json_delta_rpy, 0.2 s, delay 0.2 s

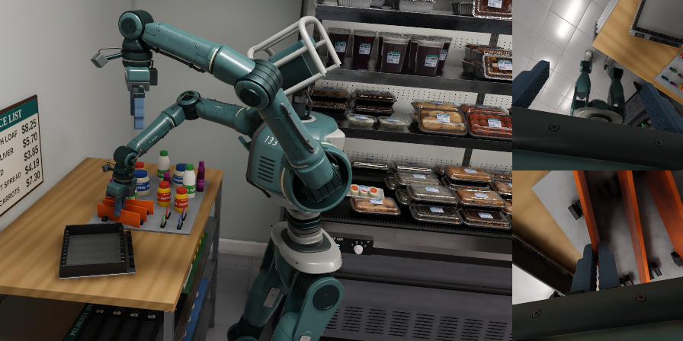R 507 -362 51, 11 -9 -99, -62 -78 0, 5. L 481 124 520, 0 0 -100, 0 -100 0, 110. Base. Camera 573 1338 850, -29 -89 -35, -96 28 7

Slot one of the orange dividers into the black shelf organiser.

{"right": {"position": {"x": 0.5, "y": 0.9, "z": 11.0}, "grip": 0.00}}
